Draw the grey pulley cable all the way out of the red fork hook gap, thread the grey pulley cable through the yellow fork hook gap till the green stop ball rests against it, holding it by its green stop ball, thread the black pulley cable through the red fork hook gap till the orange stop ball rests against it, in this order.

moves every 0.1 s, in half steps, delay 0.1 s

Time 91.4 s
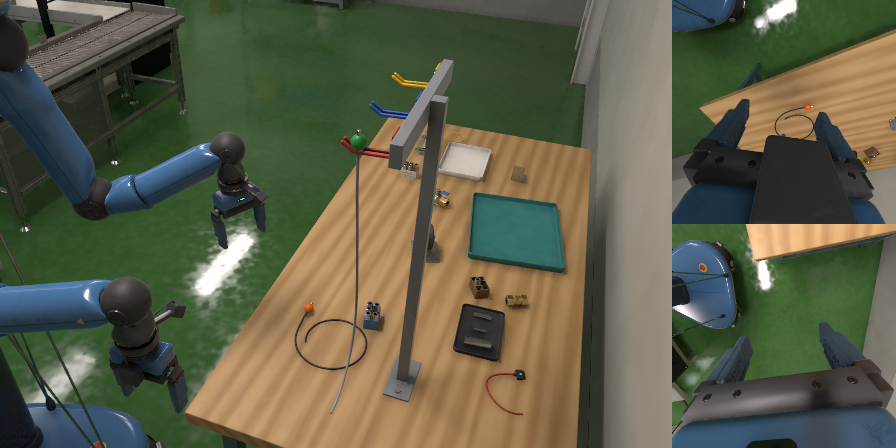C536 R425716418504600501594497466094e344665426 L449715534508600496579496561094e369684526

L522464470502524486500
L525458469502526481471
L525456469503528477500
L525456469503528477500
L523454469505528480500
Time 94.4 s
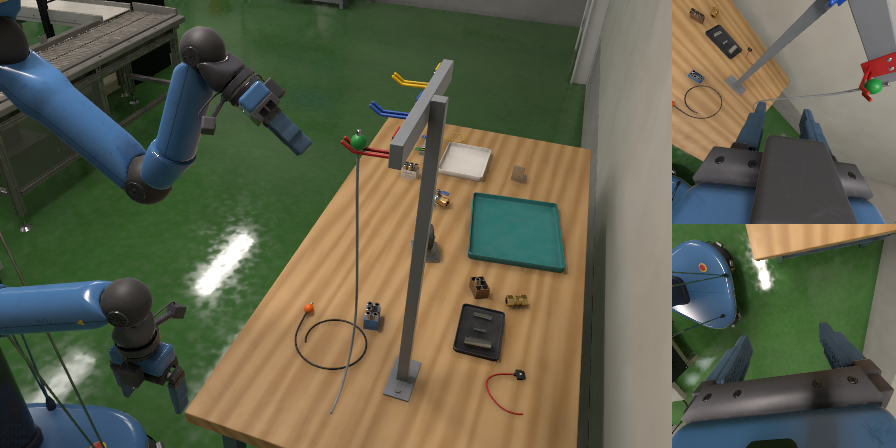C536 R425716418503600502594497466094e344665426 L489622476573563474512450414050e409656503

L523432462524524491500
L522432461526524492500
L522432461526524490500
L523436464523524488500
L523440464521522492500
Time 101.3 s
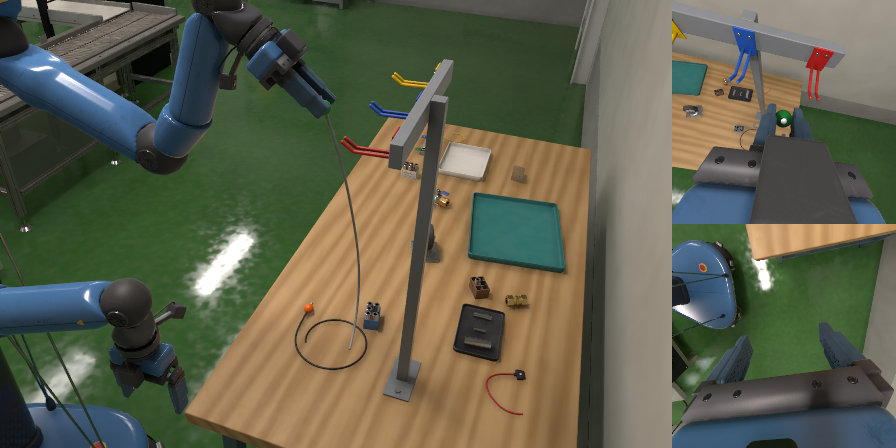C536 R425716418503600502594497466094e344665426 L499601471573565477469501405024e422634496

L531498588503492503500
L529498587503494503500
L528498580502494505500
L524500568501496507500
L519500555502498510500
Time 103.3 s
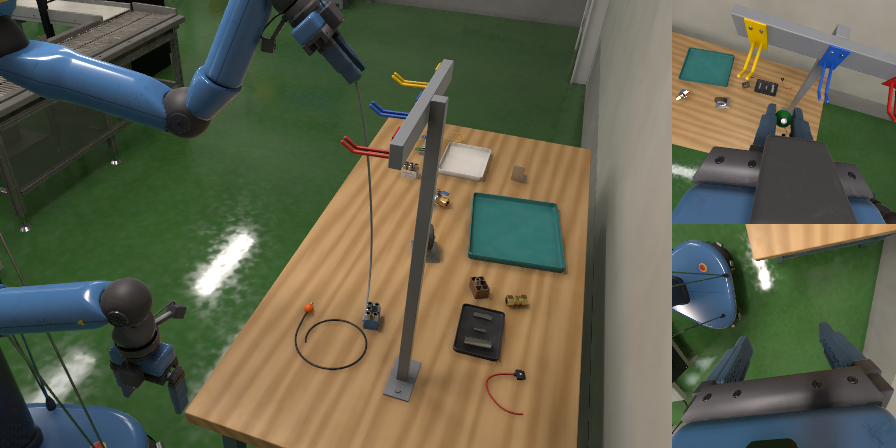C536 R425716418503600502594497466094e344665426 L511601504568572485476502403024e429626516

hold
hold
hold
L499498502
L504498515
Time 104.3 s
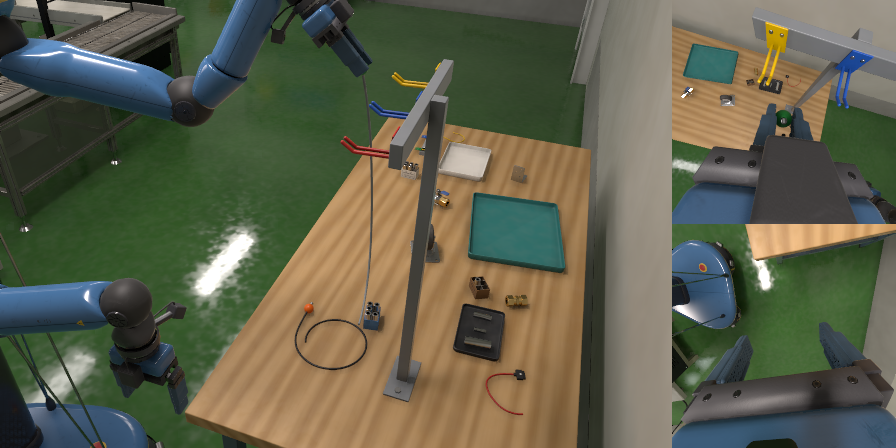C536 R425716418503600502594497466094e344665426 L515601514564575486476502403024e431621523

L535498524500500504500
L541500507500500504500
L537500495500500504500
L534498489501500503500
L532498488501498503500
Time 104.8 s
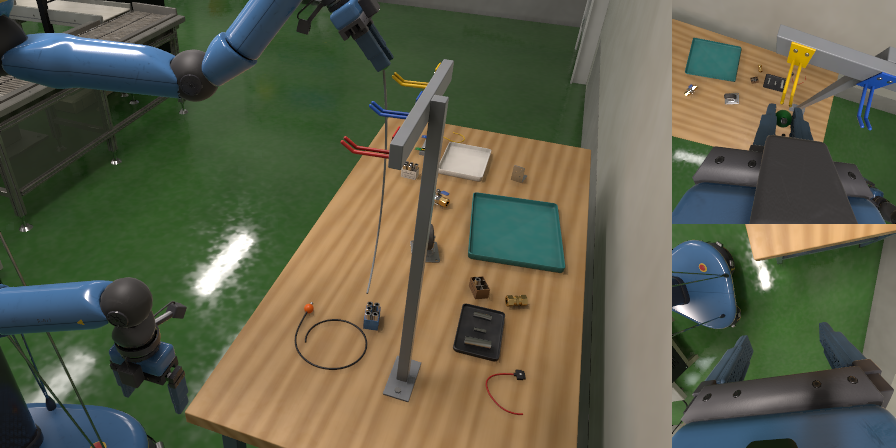C536 R425716418503600502594497466094e344665426 L525602520559579486476500403024e433610526

L529498489501498503500
L529502489501500503500
L527506488
L522510490
L518514493
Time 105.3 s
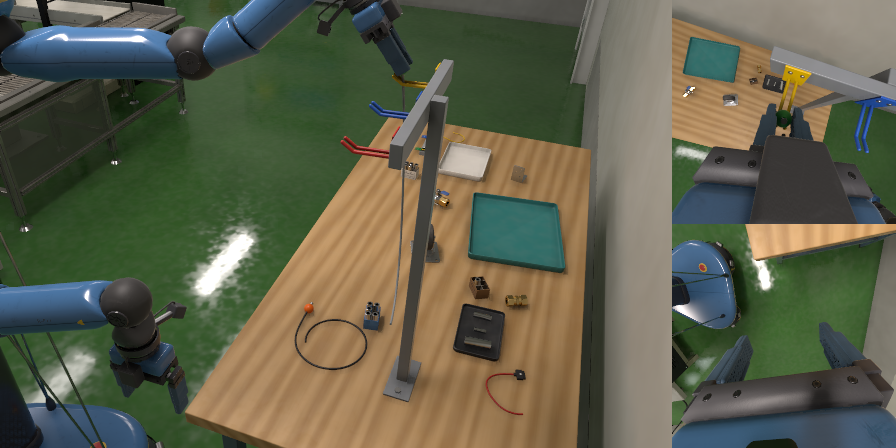C536 R425716418503600502594497466094e344665426 L534603517557581487477500403024e434599524

L511514496
L503512499
hold
hold
hold
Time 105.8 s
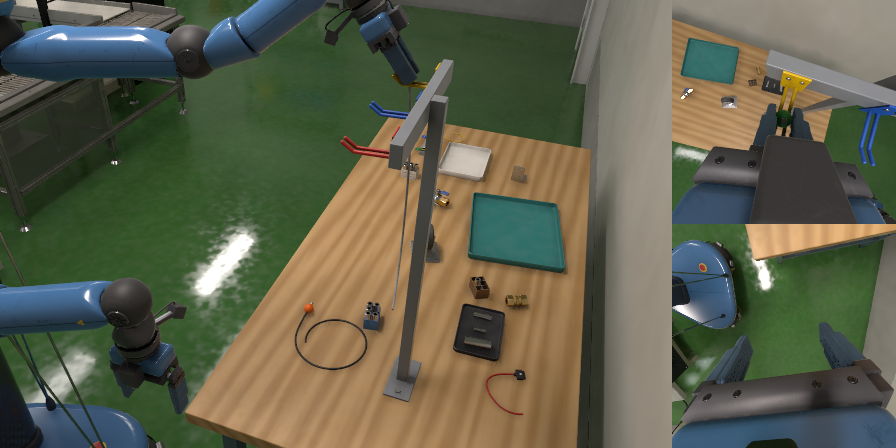C536 R425716418503600502594497466094e344665426 L537606516557581487477500403024e434598524

L500500500
hold
hold
hold
hold
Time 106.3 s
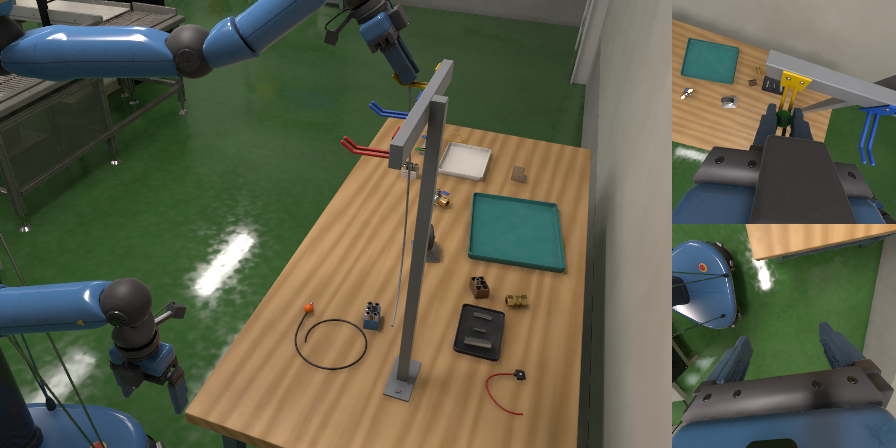C536 R425716418503600502594497466094e344665426 L537606516557581487477500403024e434598524

L500500500500500500527
hold
hold
hold
hold
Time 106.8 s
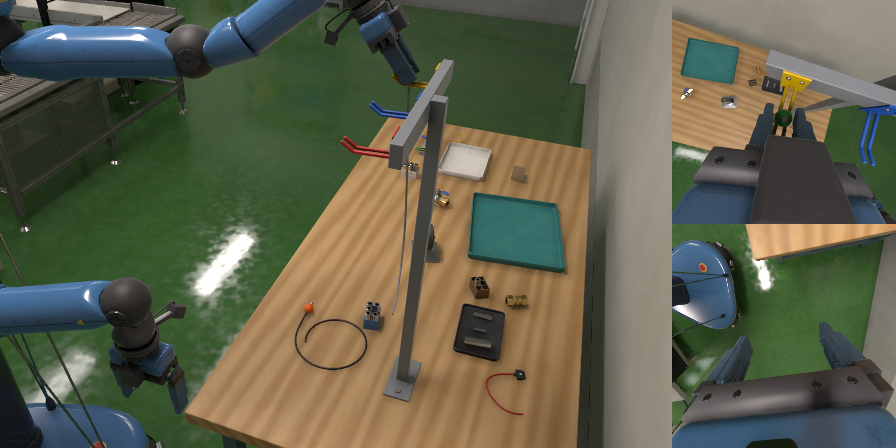C536 R425716418503600502594497466094e344665426 L537606516557581487477500403037e434598524

hold
L497498501
L490490502501500498500
L482482505500500496500
L470478508499500493500
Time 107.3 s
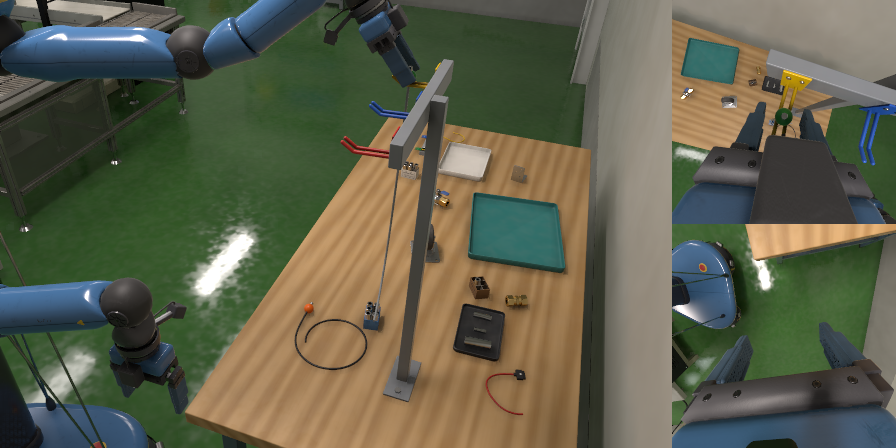C536 R425716418503600502594497466094e344665426 L536605516558581487477501403051e434599524

L457474514500500489500
L439476519501500487500
L425480521502500486500
L420488521502500486500
L425494521502500486500
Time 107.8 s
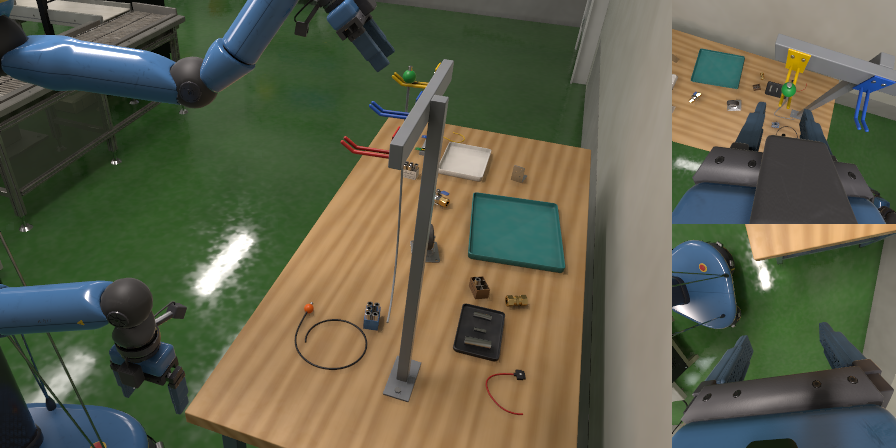C536 R425716418503600502594497466094e344665426 L522599521566574487477504403051e432617526

L444498517500502489500
L465500510501502494500
L483500503
L496500500
hold
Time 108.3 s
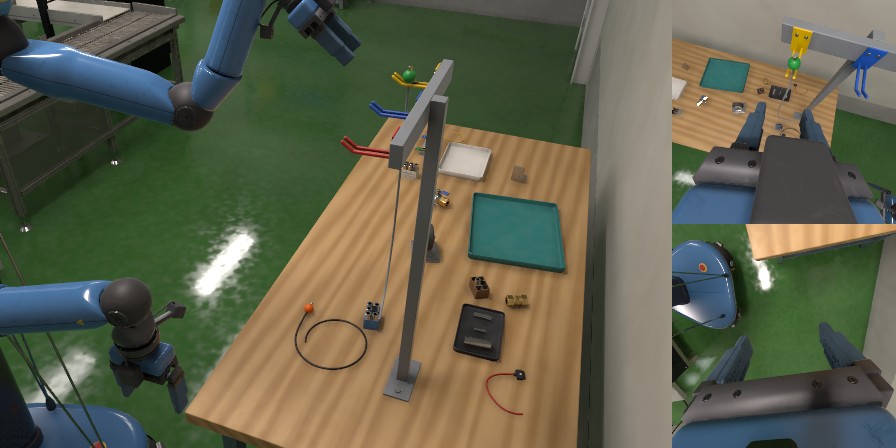C536 R425716418503600502594497466094e344665426 L509598524573568488477507403051e428629529

L500500500
hold
hold
hold
hold
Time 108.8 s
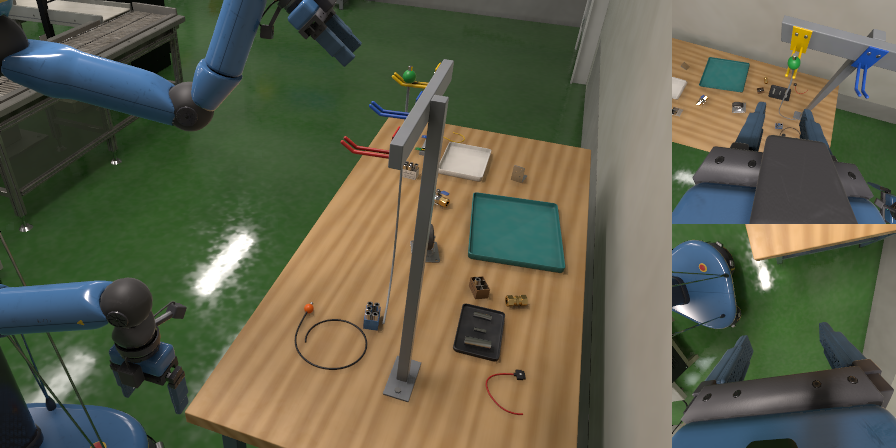C536 R425716418503600502594497466094e344665426 L509599524572568488477507403051e428629529

hold
hold
hold
R500502500 L497500501
R500510500e500512500 L497510501e500512500
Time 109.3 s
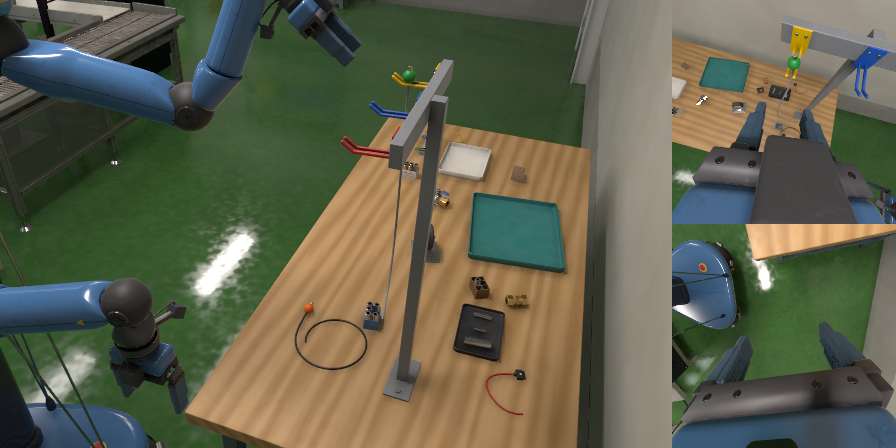C536 R425716418503600502594497466094e344665426 L509599524572568488477507403051e428629529

R500524500e500528500 L500526500e500526500
R498540499e500540500 L500540500e500540500
R500550500e498542499 L501550498e498548499
R500552500e500542500 L500552500e496550498
R500542500e500540500 L500542500e500542500
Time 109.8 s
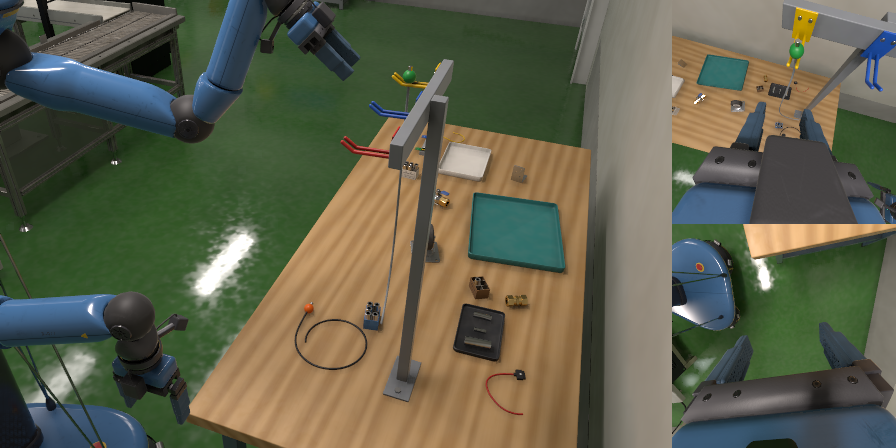C536 R425725418503600502594497466094e344673426 L509607524572568488477507403051e428637529

R500538500e500540500 L499536502e500538500
R500538500e500540500 L497538501e500540500
R497540501e500542500 L498540499e500542500
R500536500e500542500 L500536500e502536501
R500524500e500538500 L500524500e504526500
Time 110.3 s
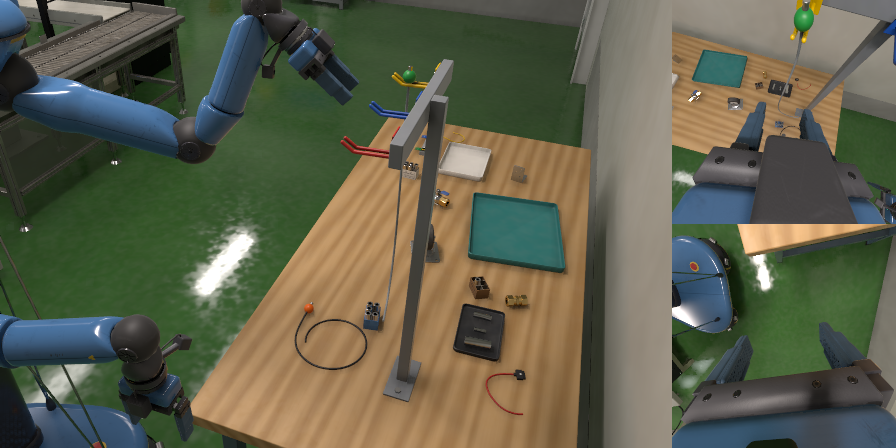C536 R425737418503600502594497466094e344684426 L509619524572568488477507403051e427649529

hold
hold
hold
hold
hold
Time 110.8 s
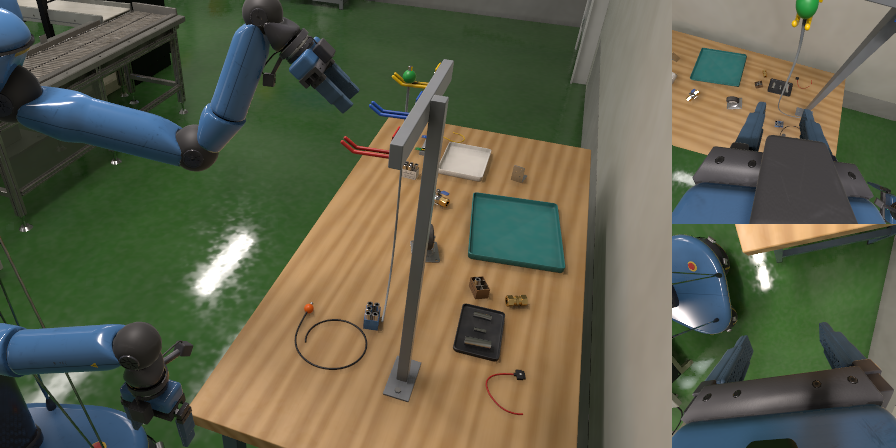C536 R425739418504600502594497466094e344689426 L509622524572568488477507403051e428652529

L498516499499496502500
L494536499498492505500
L488562501496484505500
L484582502494478504500
L480598500492476507500
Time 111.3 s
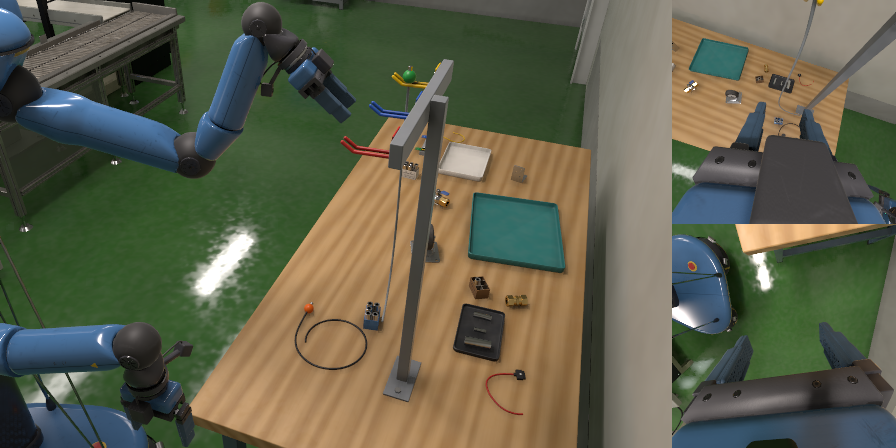C536 R425740418503600502594497466094e344689426 L508630525571569491484504401051e426658527

L478604501492472514500
L478606501493470516500
L478608499494470519500
L478606501495470522500
L478602501497472523500
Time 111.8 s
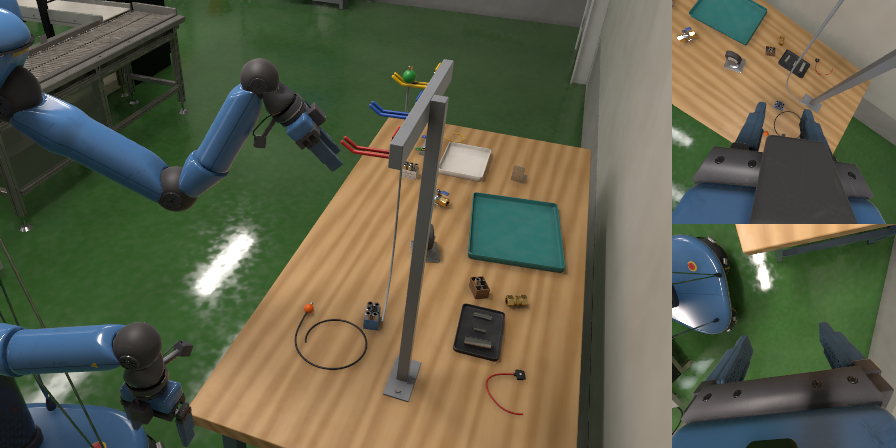C536 R425740418503600502594497466094e344689426 L502659525563578504510497401051e415676523

L478598501497472521500
L478596501499470522500
L478596499500470524500
L478594499501472522500
L478594499502472521500
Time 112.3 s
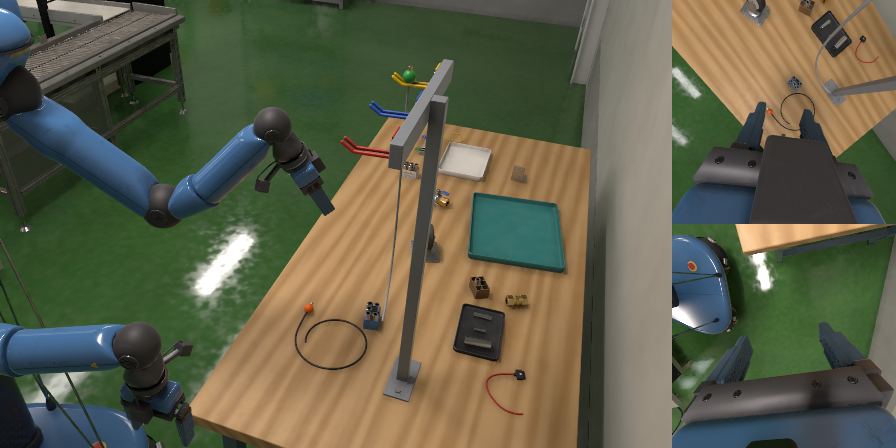C536 R425740418503600502594497466094e344689426 L496687525541589517538500408051e409683519

L478598501503470517500
L475600502500470509500
L476602500496470500500
L478602499494470495500
L478602499494472493500
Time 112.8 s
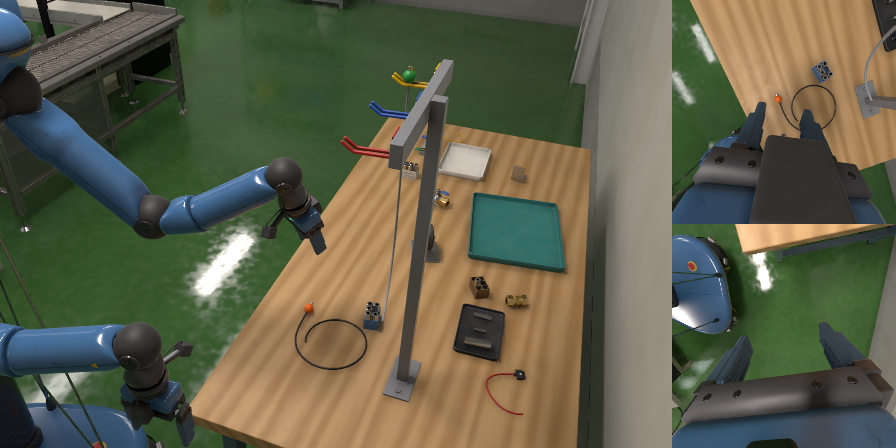C536 R425740418503600502594497466094e344689426 L490715525524593527563506422051e402690517

L479604502493472492500
L481604503493474492500
L485598504493474492500
L489588506493476492500
L495564506494482493500
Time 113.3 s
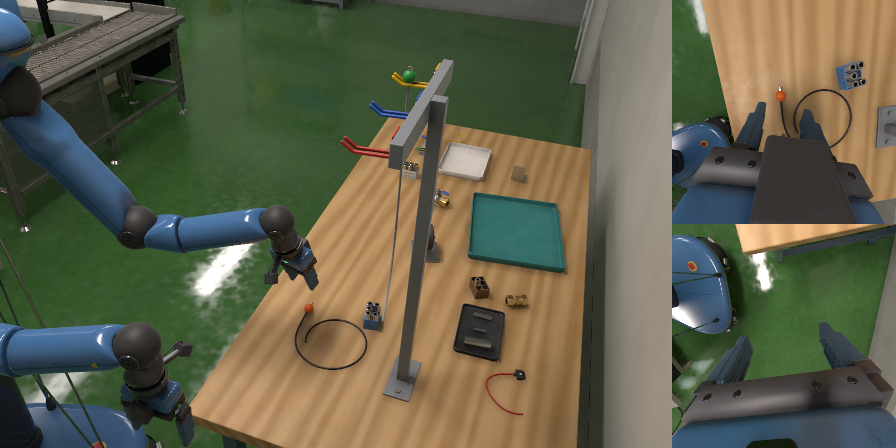C536 R425740418503600502594497466094e344689426 L485743526523594527581497442051e392697518

L498542504498490495500
L501518503499496497500
hold
L500498500
hold
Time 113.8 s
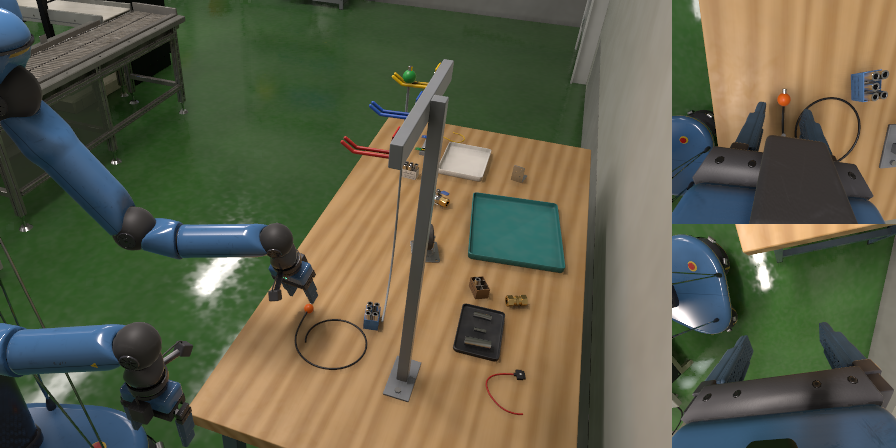C536 R425740418503600502594497466094e344689426 L484754527524593527586492450051e391698518

L500502500
L503512503
L507524508
L512540512
R500500500 L513550515
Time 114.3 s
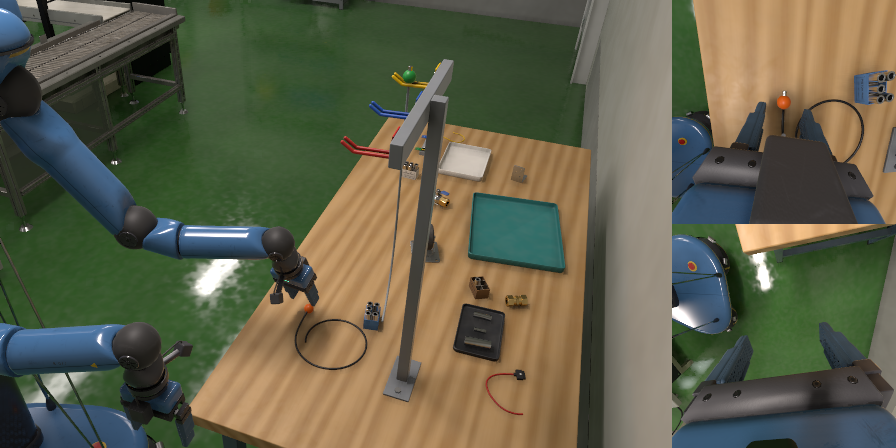C536 R425740418504600502594497466094e344689426 L486758528524593527586492450051e392697519

L510544513
L509530510500500500500
L506524507
L504518506
L501508503
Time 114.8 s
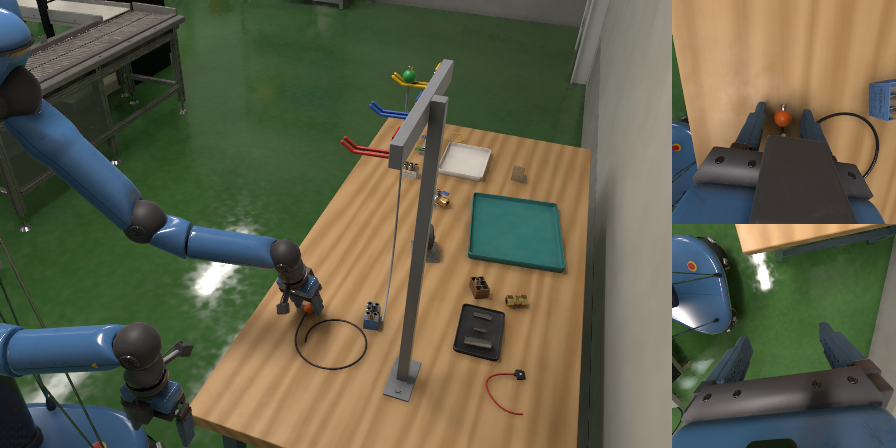C536 R425740418503600502594497466094e344689426 L488768531523594527586493450051e397694520

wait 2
L498500499500500500460
L500500500500500500460
L500500500500500500460
hold
L497500501500500500460
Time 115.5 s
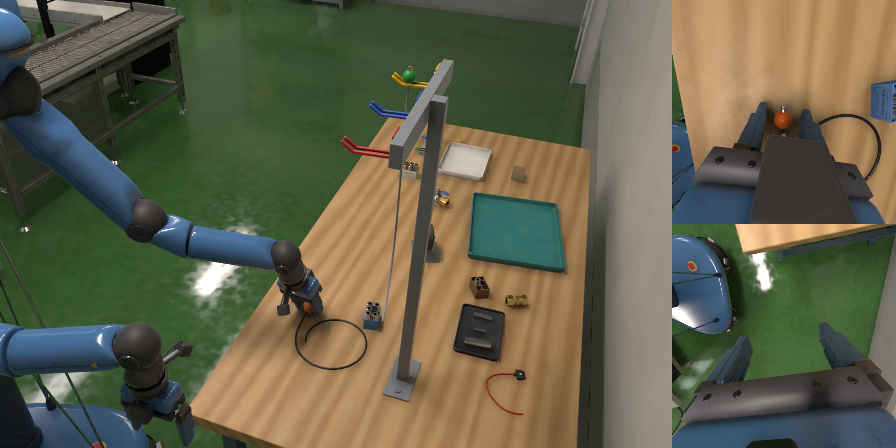C536 R425740418503600502594497466094e344689426 L488769531524593527586493450040e397693520

hold
L500498500
hold
hold
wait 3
L500486500
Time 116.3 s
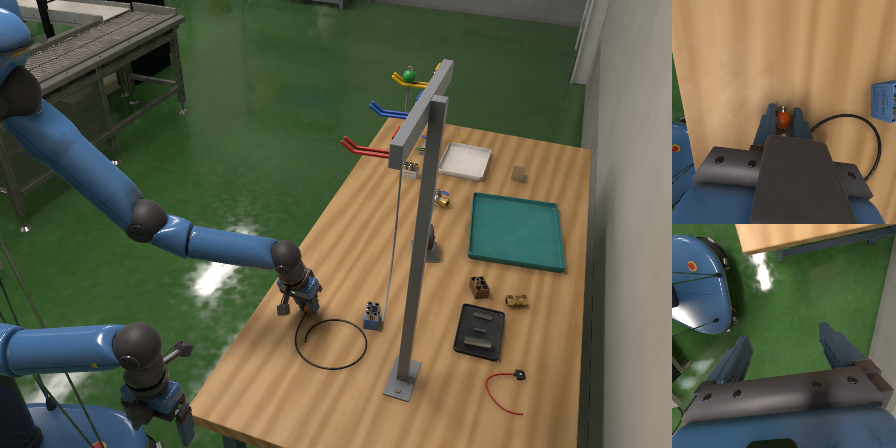C536 R425740418503600502594497466094e344689426 L488769531524593527586493450024e397694520

L500470500
L497452501
L497432501
L497412501
L496398500502502501500
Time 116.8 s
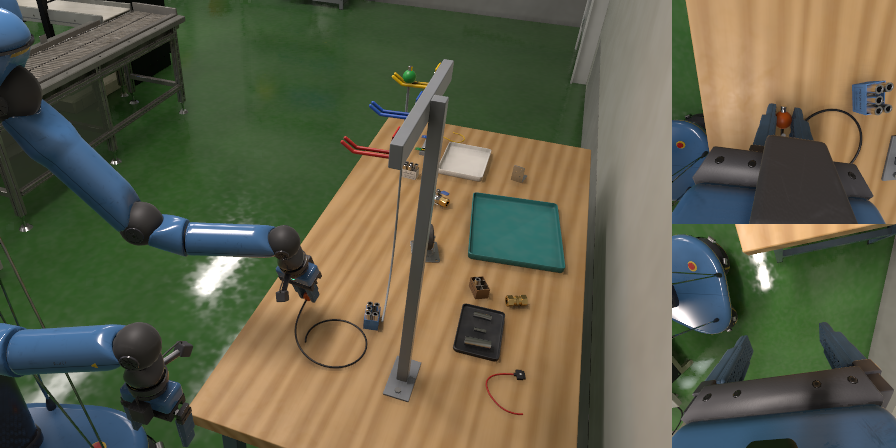C536 R425740418503600502594497466094e344689426 L488756531524593526586492450024e395695520

L495392498503506503500
L494390495503510503500
L494390493505514504500
L495392491506518507500
L494390489505522502500
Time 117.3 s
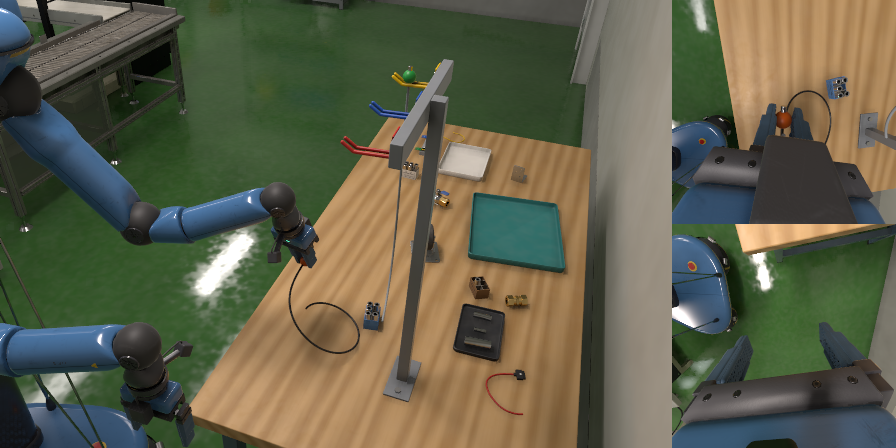C536 R425740418503600502594497466094e344689426 L486726530524593527581496442024e395695519

L493390486506526496500
L495392482508526488500
L496394480506526481500
L497396477507526475500
L498400475508524473500
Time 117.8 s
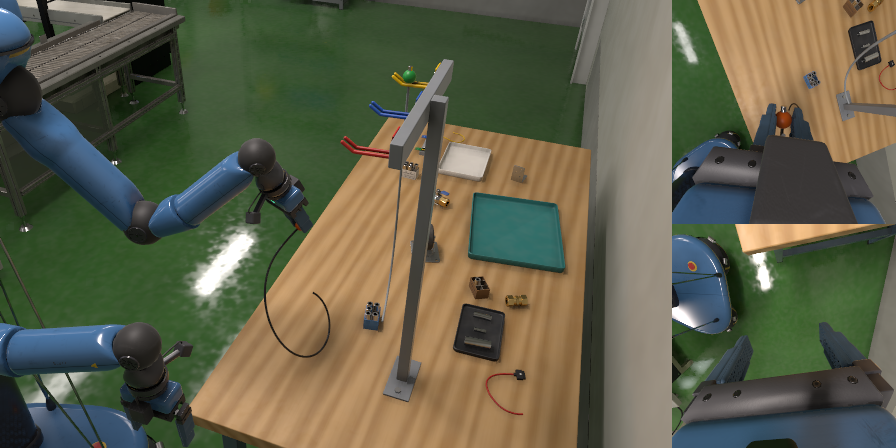C536 R425740418503600502594497466094e344689426 L485696525540588525564492424024e398693517

L497402472509524471500
L499402469507524470500
L500406465504524471500
L500414465503524473500
L500420465501526474500
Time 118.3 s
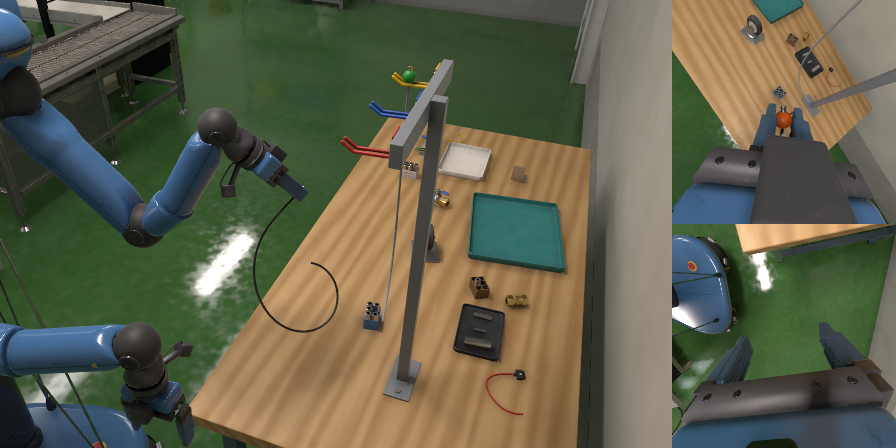C536 R425740418503600502594497466094e344689426 L484670516568572517541483410024e398692514

L500426465499528473500
L501426463501528474500
L501424459501528474500
L502420451502530477500
L503414444503530477500
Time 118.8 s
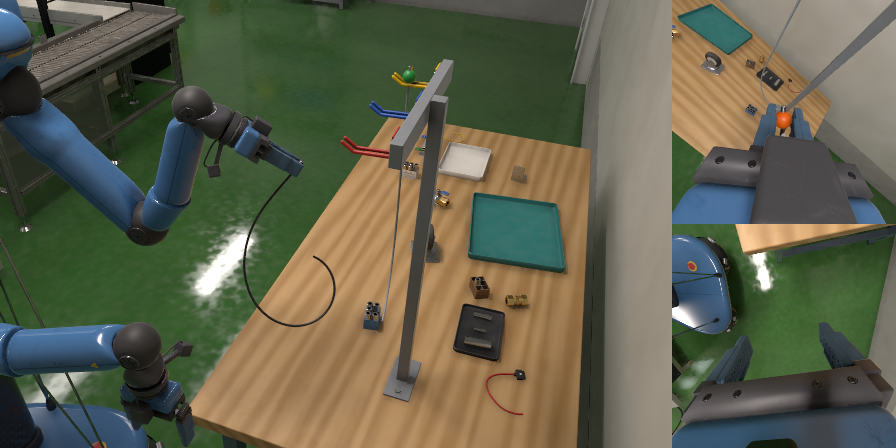C536 R425740418503600502594497466094e344689426 L484648506585553497511477403024e400690513

L505412439504530482500
L508412433504532486500
L508412427504532491500
L510416423506530496500
L515422421506526501500
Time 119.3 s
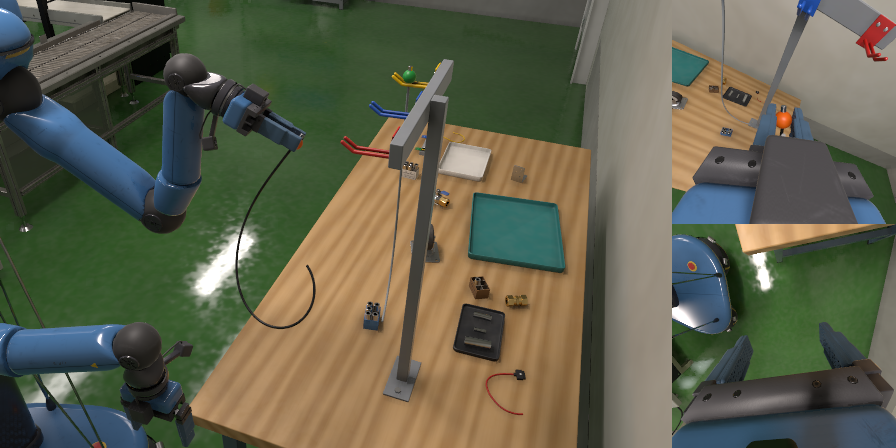C536 R425740418503600502594497466094e344689426 L486624487587542473479482404024e412678508

L516426420506524501500
L520430417508522497500
L524434417510520491500
L527446425512516488500
L530458437512510488500
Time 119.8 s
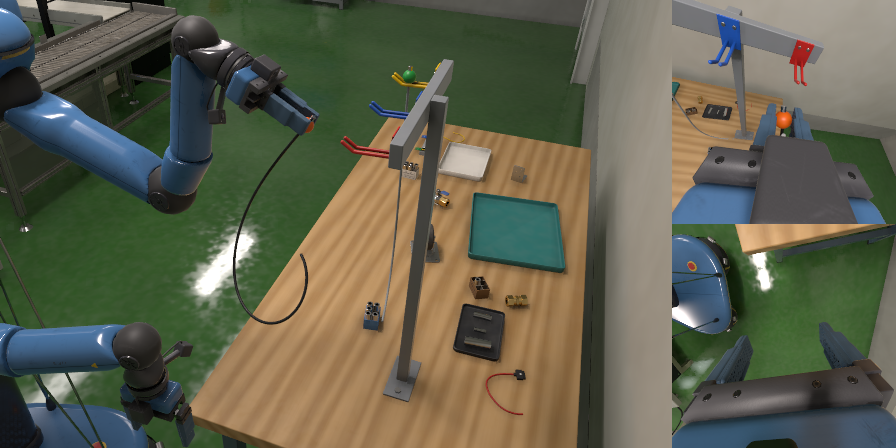C536 R425740418503600502594497466094e344689426 L492605464581542459459491409024e422658497

L529474456510506491500
L522488475507504494500
L513496490
hold
hold
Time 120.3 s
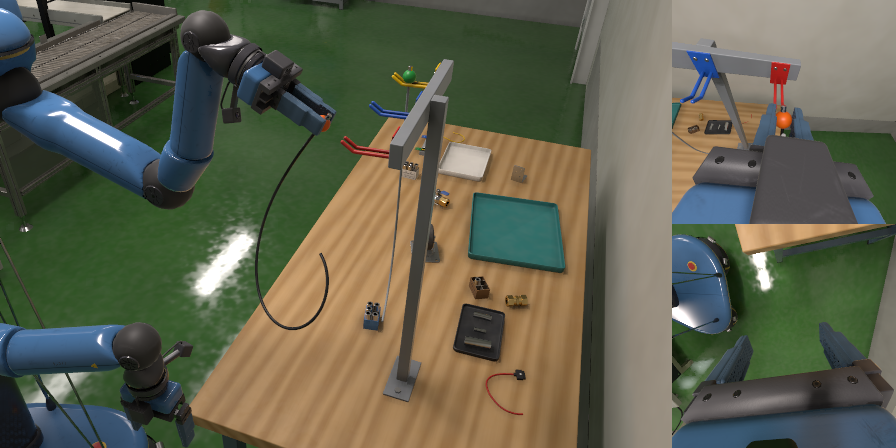C536 R425740418503600502594497466094e344689426 L498600455581541458454500411024e423650491

hold
hold
hold
hold
hold
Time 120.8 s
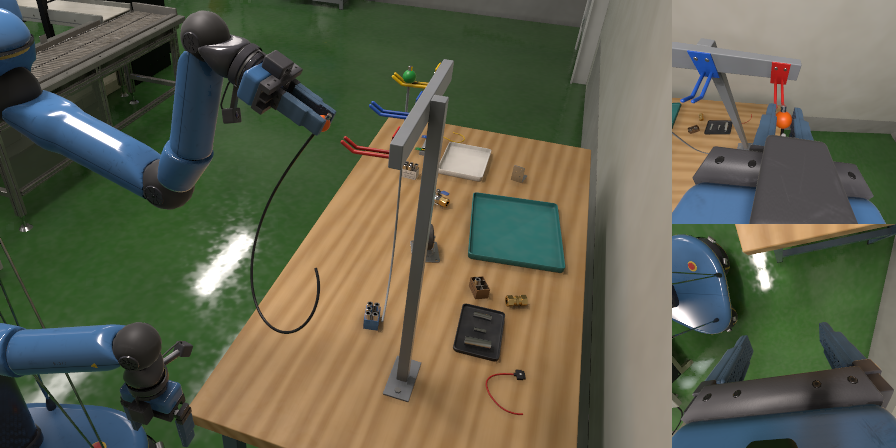C536 R425740418503600502594497466094e344689426 L498600455581541458454500411024e423651491

hold
hold
hold
hold
hold
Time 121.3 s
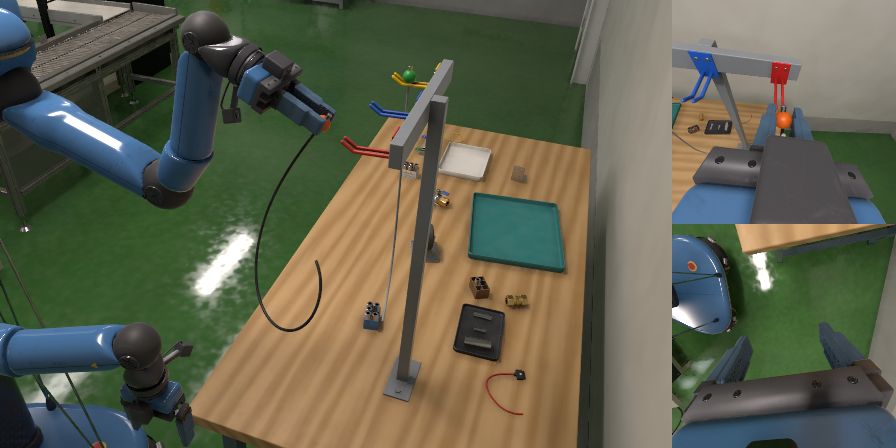C536 R425740418503600502594497466094e344689426 L498600455581541458454500411024e423651491

hold
L502500501
L510500498503500503500
L520500494505500509500
L527500493507500514500
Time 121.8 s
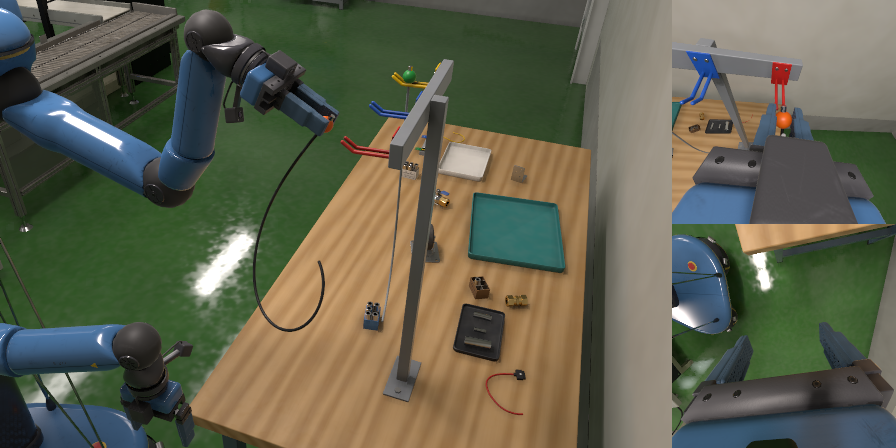C536 R425740418503600502594497466094e344689426 L499601455580543459454500411024e423650491

L530502492507500514500
L528500491506500511500
L524500491507500510500
L522500490506500511500
L522504490504500511500
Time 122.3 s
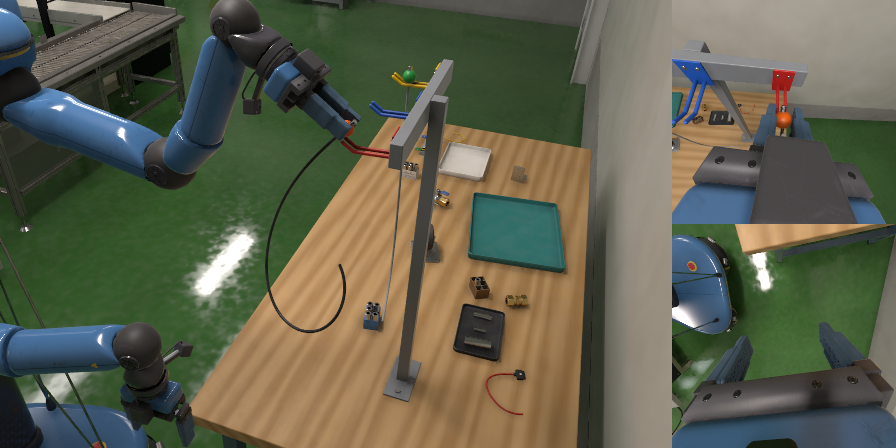C536 R425740418503600502594497466094e344689426 L507601452574555462454501411024e426639490

L522506490505500509500
L522508490505502509500
L519510491503502508500
L516510494502500505500
L511512496
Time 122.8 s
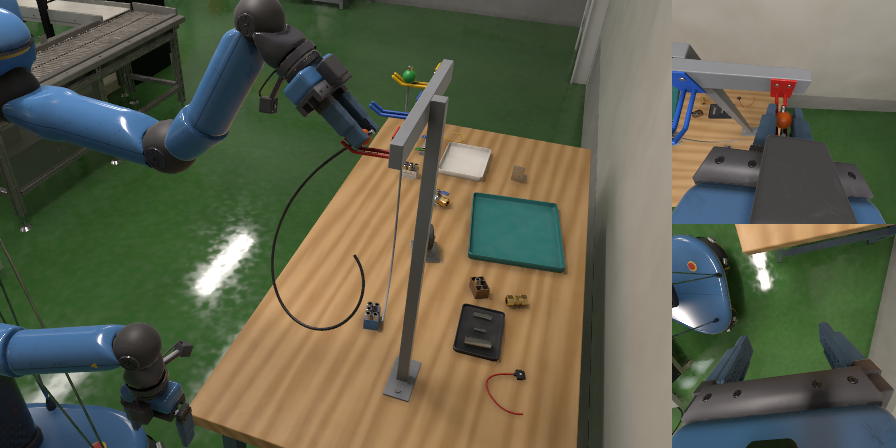C536 R425740418503600502594497466094e344689426 L513604449569563464453500412024e427630489

L503512497
L500508500
hold
hold
hold
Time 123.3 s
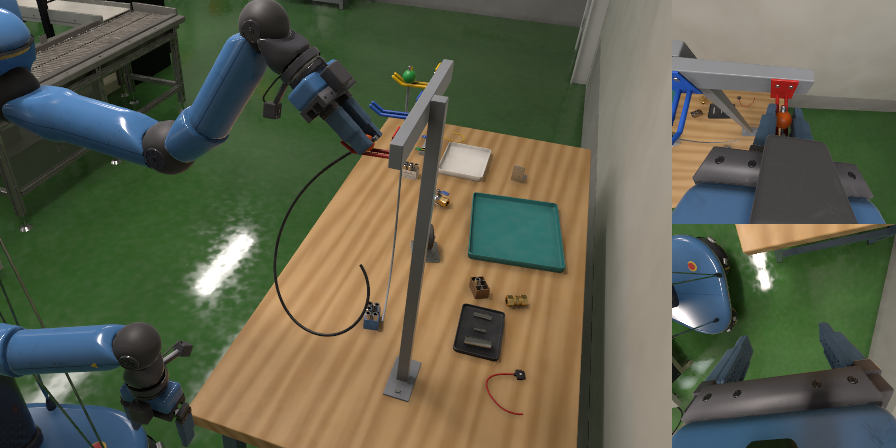C536 R425740418504600502594497466094e344689426 L514606449569563464453500412024e427630489

hold
hold
hold
hold
L500502500502500501510
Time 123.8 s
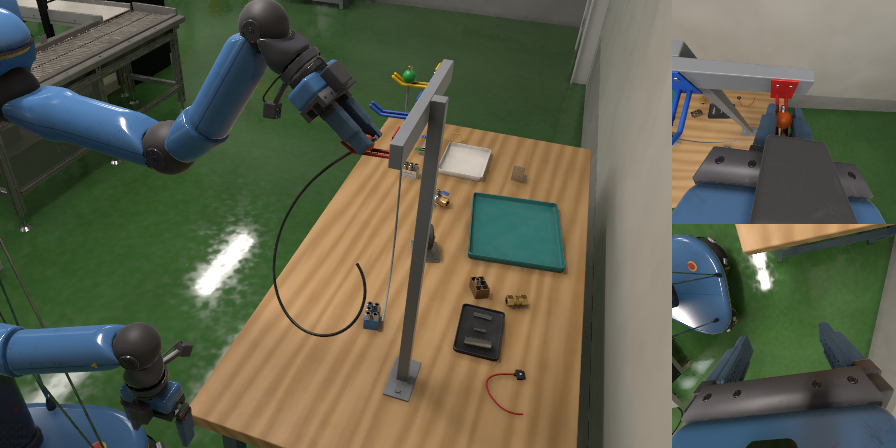C536 R425740418503600502594497466094e344689426 L514606449569563464453500412024e427630489

L500502500502500501505
hold
hold
hold
hold
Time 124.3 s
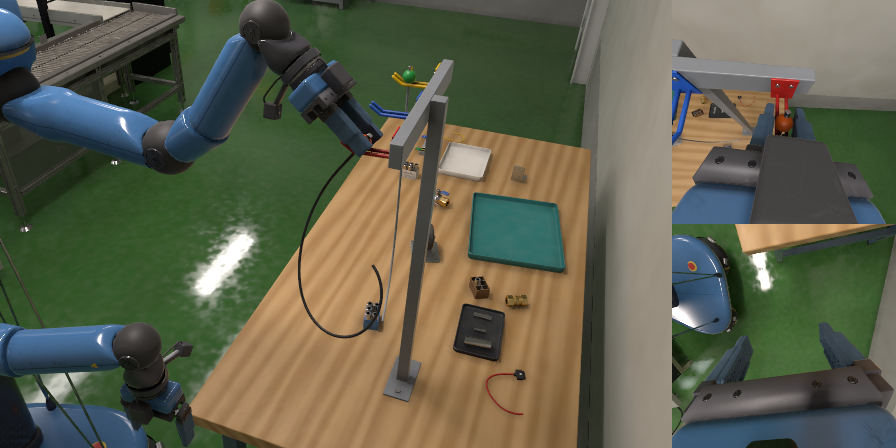C536 R425740418503600502594497466094e344689426 L515606449569563464453501412029e427630489

L497498501500500500522
hold
hold
hold
hold
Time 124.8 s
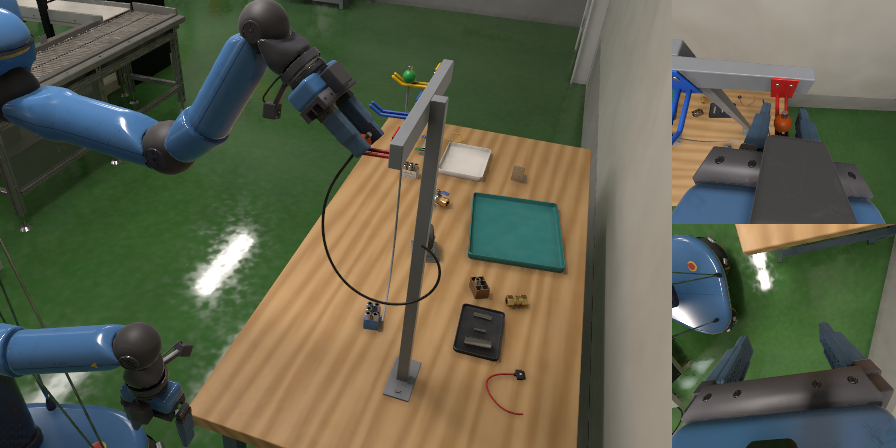C536 R425740418503600502594497466094e344689426 L514606449569563464453501412045e427630489

hold
hold
L492494503499500497500
L481486509498500495540
L464482517497500492540
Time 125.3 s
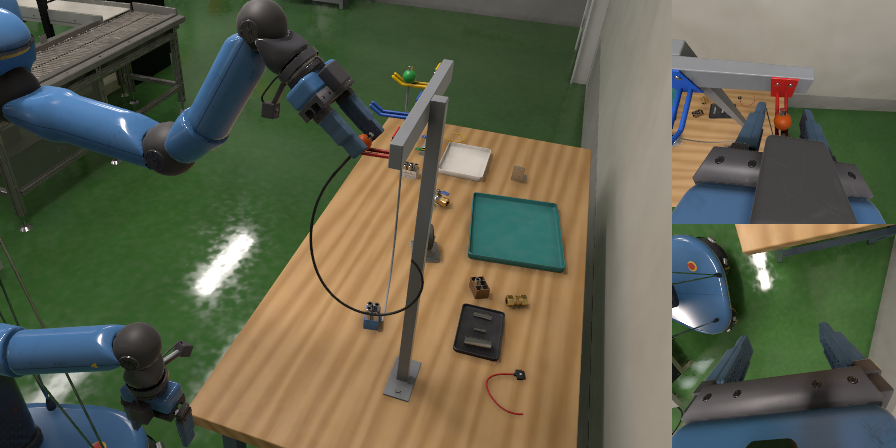C536 R425740418503600502594497466094e344689426 L513605450569562464453501412051e427631489

L449478525494500489540
L433480532493500486540
L420484537494500484537
L416488537495500482500
L418494536495500482500
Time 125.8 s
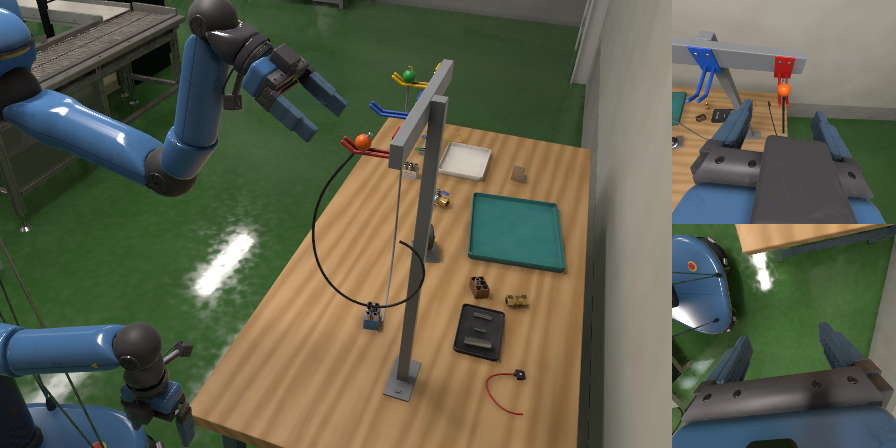C536 R425740418503600502594497466094e344689426 L496600458577551461454502411093e425643491

L434498530495500487500
L458500521497500492500
L478500510
L492500503500500500500
L500500500
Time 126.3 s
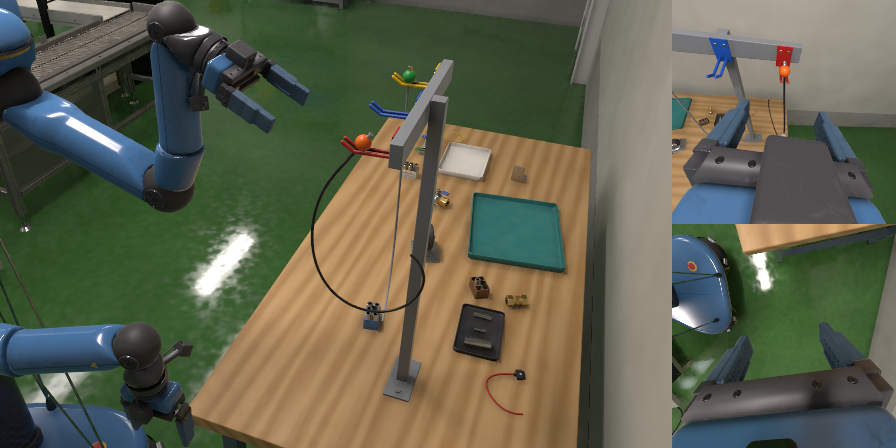C536 R425740418503600502594497466094e344689426 L483600464581542459454504411094e422654492

hold
hold
hold
hold
L499498502
